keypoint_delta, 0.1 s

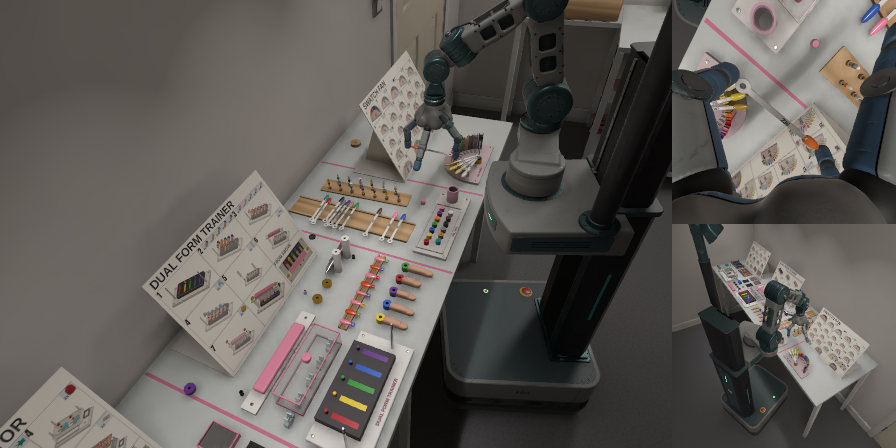R 214 797 1165, -1 100 0, -87 -1 48, 132, tips 0 -76 157, 122 0 140, 0 75 157, -121 0 141. Base. Camera 1721, -7 68 73, 99 10 0

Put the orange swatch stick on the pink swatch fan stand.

R544505529511499536493501468t500501500i500500500m500499501r500500500 B500500500
